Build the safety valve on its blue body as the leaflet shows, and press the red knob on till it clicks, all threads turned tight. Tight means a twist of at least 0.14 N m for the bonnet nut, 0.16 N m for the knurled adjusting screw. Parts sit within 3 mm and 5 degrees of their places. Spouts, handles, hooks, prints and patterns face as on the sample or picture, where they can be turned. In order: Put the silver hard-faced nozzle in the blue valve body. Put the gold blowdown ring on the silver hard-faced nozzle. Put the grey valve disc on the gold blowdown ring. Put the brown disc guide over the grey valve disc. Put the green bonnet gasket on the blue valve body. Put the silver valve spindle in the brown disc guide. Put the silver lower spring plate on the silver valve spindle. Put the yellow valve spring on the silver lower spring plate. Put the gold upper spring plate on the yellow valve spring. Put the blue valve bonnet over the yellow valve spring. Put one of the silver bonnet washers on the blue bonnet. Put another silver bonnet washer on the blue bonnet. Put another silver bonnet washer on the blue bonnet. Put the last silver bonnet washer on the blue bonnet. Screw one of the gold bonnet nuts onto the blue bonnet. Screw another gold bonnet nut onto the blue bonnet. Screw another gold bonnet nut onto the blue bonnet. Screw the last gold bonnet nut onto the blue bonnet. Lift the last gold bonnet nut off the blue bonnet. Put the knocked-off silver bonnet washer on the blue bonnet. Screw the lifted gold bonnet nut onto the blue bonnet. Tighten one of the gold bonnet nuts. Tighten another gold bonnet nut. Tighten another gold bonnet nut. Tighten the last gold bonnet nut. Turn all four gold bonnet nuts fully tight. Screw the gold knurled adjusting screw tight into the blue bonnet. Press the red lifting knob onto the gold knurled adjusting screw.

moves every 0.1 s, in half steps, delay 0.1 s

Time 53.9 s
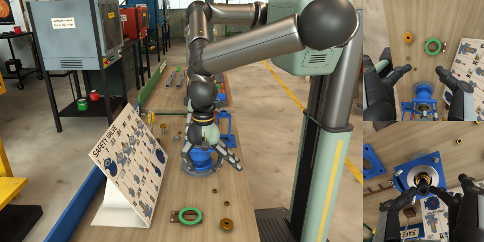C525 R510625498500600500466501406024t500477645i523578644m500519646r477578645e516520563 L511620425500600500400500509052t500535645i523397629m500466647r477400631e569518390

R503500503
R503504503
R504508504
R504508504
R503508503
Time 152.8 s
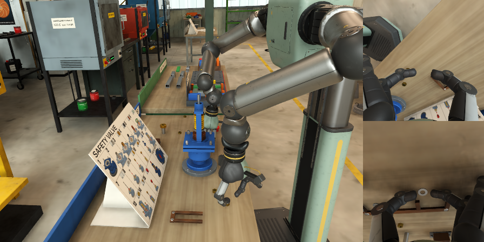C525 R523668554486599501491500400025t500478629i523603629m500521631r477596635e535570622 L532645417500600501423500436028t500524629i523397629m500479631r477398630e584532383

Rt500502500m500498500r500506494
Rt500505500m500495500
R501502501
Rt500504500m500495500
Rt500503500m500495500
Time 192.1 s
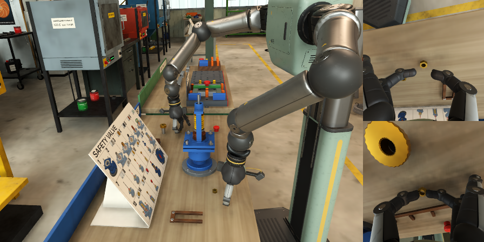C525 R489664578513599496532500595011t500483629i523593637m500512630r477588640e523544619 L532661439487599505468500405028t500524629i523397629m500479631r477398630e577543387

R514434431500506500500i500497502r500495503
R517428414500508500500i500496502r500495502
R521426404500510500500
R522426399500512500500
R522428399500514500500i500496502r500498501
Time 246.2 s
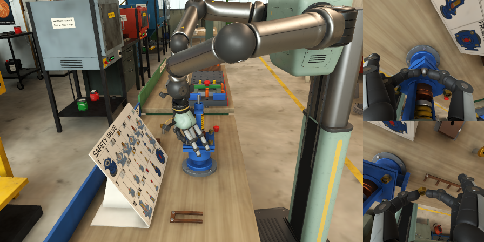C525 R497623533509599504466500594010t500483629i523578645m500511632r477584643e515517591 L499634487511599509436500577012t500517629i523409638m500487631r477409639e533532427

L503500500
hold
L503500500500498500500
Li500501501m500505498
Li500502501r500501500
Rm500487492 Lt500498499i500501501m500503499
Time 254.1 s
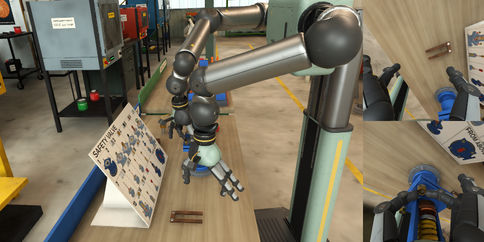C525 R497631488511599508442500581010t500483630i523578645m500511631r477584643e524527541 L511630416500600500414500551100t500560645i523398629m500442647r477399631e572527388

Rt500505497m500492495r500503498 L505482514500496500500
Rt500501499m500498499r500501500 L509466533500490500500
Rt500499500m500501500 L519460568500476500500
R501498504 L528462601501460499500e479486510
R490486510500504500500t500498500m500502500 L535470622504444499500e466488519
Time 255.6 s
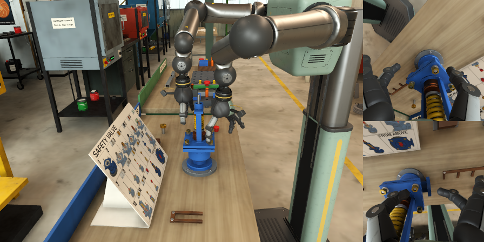C525 R499622518501600500517500598059t500461637i523601630m500537637r477600631e514519581 L531626488495600505423499437100t500560645i523398629m500442647r477399631e540527415

R538526499501512501500t500489505m500510507 L501506501
R514516500501504499500t500489502m500510503
Rt500489500m500510500 L501498501500498500500
Rt500490500m500509500
R503498500t500495499
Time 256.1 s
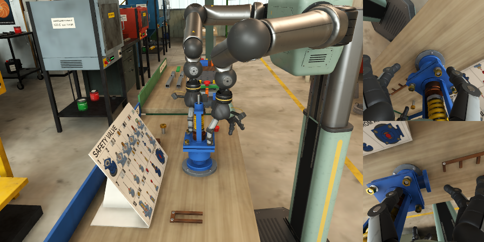C525 R506627519500600500526500596092t500443646i523602629m500553647r477602629e514523584 L531628488495600505424500436100t500560645i523398629m500442647r477399631e539529417

hold
R503498500
R504498499 L501500499
R503498497
hold
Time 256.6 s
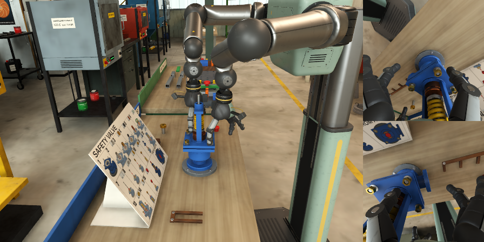C525 R507627518500600500526500596099t500441645i523602629m500557647r477602629e514523583 L531628488495600505424499435100t500560645i523398629m500442647r477399631e539529417

hold
hold
L504506507
R503500500 L505512511
R501506507 L503508517
R498514513 L497504520
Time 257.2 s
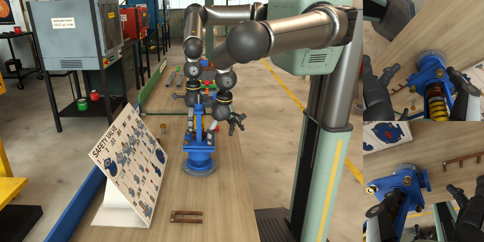C525 R507627518500600499526500596099t500440645i523602629m500557647r477602629e514523583 L532630490495600505424500435100t500560645i523398629m500442647r477399631e538530418

R493512515 L490500527
R487504515 L488498534
R478500518 L499498540t500498500
R473498524 L516498540
R478498535 L531498526t500495501
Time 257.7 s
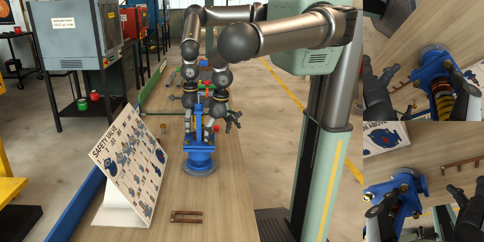C525 R503629522500600500526500597102t500438644i523602629m500557647r477602629e513524585 L530630497495600505424499435103t500563644i523398629m500442647r477399631e534531425

R492498541t500503501 L538498508
R512498536t500505501 L534498486500500500500t500495501
R529498525 L525500468t500497500
R535498502 L509500458
R534500481t500500501 L491500459t500501499
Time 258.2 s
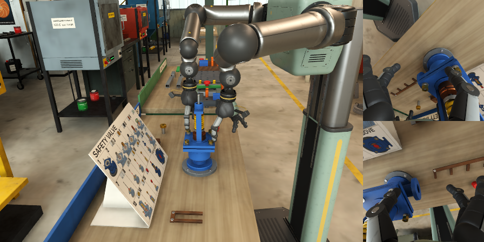C525 R504629530500600500526500596099t500441645i523602629m500557647r477602629e514523593 L537630496495600506423500436096t500556645i523398629m500442647r477399631e534532425

R525500468t500499500 L474500473t500504499
R509500463 L466500491t500507499
R489498466t500495499 L467498515t500509499e490494515
R473498478t500495499 L474496536t500507499e480494534
R467498501 L494496545t500503500e478500538
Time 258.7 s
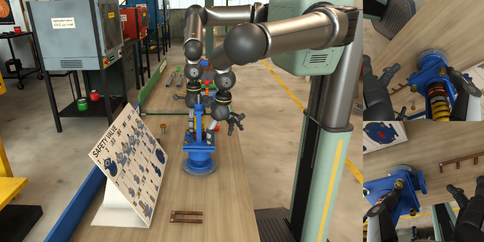C525 R506629521500600501526499597099t500441645i523602629m500557647r477602629e514525587 L531630492495600505424500435101t500561644i523398629m500442647r477399631e537532420

R470498521t500499500 L513496545e480502536
R482498534 L531498529t500497501
R497498540t500502500 L537498509
R514498534t500504501 L536498485t500496501
R528498523t500504501 L526500466
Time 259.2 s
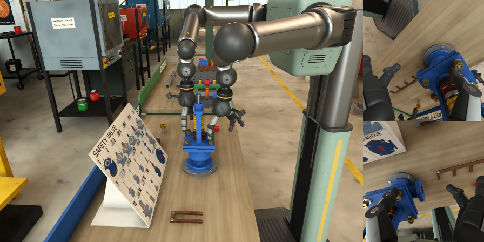C525 R500629528500600500527500596102t500438644i523602629m500557647r477602629e514524590 L534630500495600506423500436102t500561645i523398629m500442647r477399631e532532428

R537498501 L509500455t500499500
R537498481t500503500 L491500456
R525500468t500501500 L474500470t500504500
R509500461 L463498491t500507499
R491500464t500495499 L466498514t500507499
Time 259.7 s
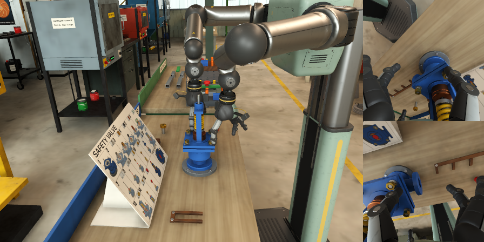C525 R508629525500600501526499596095t500445645i523602629m500557647r477602629e514525591 L534630491495600505424500436096t500556646i523398629m500442647r477399631e537532420

R475498477t500495499 L474498534t500506499
R466498499t500495499e500492489 L495498544
R469498519 L512496544t500499500
R481498535 L528496529t500497500
R494498539 L538498511t500496501
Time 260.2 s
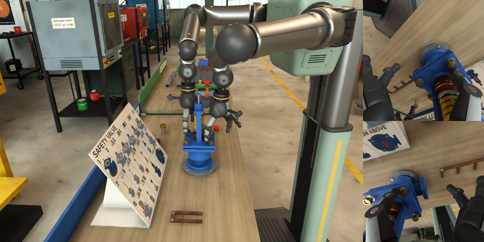C525 R501629524500600500526500597103t500436644i523602629m500557647r477602629e514524586 L531630499495600506424500436105t500565644i523398629m500442647r477399631e533532426

R514498534t500504501 L536500488t500495501e506500489
R528498520t500504501 L527500468t500495501e513492471
R535498499t500504501 L508500456e521492458
R537500481 L491500456e523496458
R525500468 L475500468t500504499
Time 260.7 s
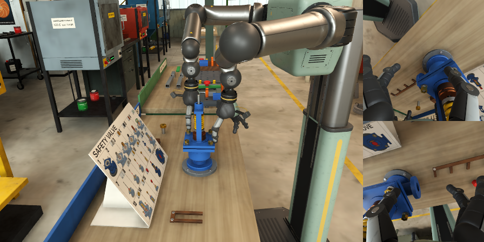C525 R506629529500600500527500596099t500441645i523602629m500557647r477602629e514523593 L537630494495600506423500436093t500553646i523398629m500442647r477399631e535532423

R512502461t500499500 L463500488t500508499
R492500463t500495500 L463498514t500508499
R475500477t500495499 L471498533t500507499
R467500501t500496499 L495498544
R470498521 L513498543
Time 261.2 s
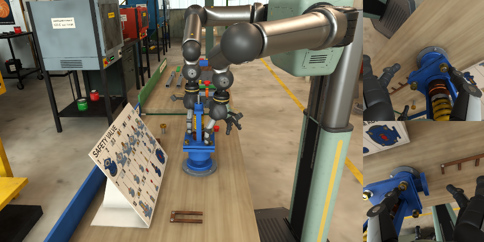C525 R504630521500600501526499597099t500440645i523602629m500557647r477602629e514524585 L529630495495600506424500435103t500563644i523398629m500442647r477399631e535531423

R482496534 L528498529t500498500
R495498541t500502500 L538498511t500496501
R514498534 L534498486t500496501
R528498523t500504501 L525500468t500497500
R534498501t500503501 L508500456t500499500
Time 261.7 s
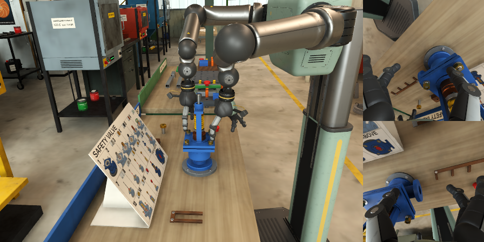C525 R502629530500600500527500596101t500438644i523602629m500557647r477602629e514524592 L536630499495600506423500436099t500559645i523398629m500442647r477399630e533532427

R538500482t500503501 L491500456
R526500466t500501500 L475500468t500504500
R512500461 L465500487t500507499
R491500464t500495499 L463498511t500508499
R475500477 L470498532t500507499
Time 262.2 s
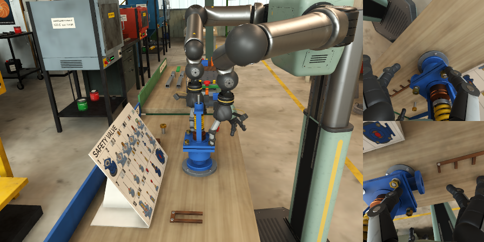C525 R508629523500600501526499597096t500444645i523602629m500557647r477602629e514525588 L533631491495600505424500435098t500558645i523398629m500442647r477399630e537532420

R469500499t500496500 L491498545e477496539
R470498521t500498500 L512498544
R481496535 L528496529t500498500
R494498539 L537498509t500496501
R514498534t500503500 L533498488t500496501
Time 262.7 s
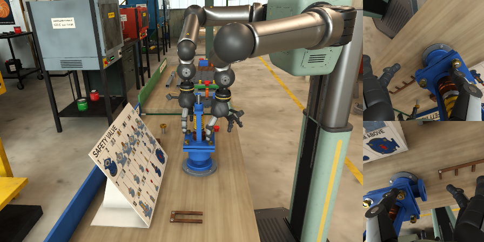C525 R500630526500600500526500596103t500437644i523602629m500557647r477602629e514524588 L533630500495600506423500436104t500564644i523398629m500442647r477399630e532532428

R528498523 L526500469t500496501
R535498502t500503500 L509502455
R537498481 L491500456
R526498466 L475500468
R512500461 L463500485t500506499
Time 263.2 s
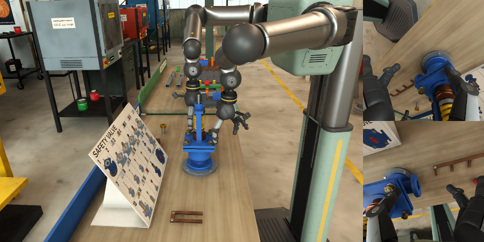C525 R507629528500600500527499596096t500443645i523602629m500557647r477602629e514524592 L536630492495600505423500436095t500554646i523398629m500442647r477399630e536532421

R491500464t500496500 L463498511t500507499
R475500477t500496500 L470498532t500507499
R469500499t500497500 L491498545
R469498519t500498500e500492508 L512498544
R480496534 L526498530t500498500
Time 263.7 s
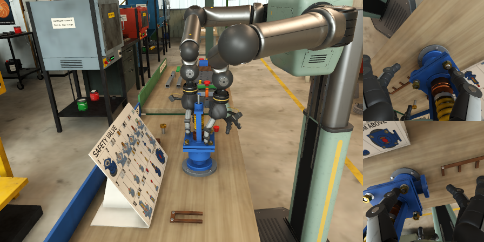C525 R502630522501600500526499597101t500439645i523602629m500557647r477602629e513525585 L530630497495600505424500435105t500565644i523398629m500442647r477399630e534532424

R495496541t500502500 L537498512t500496501e494498508
R514498534 L534498489t500495501
R527498522t500504501 L526500469t500496501
R534498501 L508500456
R538498482 L492500457
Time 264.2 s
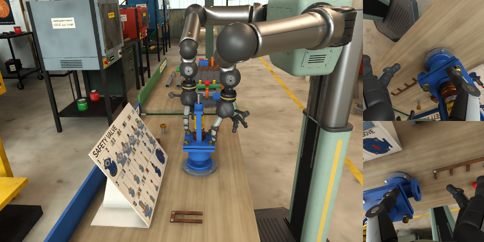C525 R503629530500600500527500596100t500439645i523602629m500557647r477602629e514524593 L537630497495600505423500436098t500557645i523398629m500442647r477399630e533532426

R530496479t500501500 L486496466
R519496485 L486494477t500506499
R507496496 L493496490
R504498501t500499500
Rt500499500
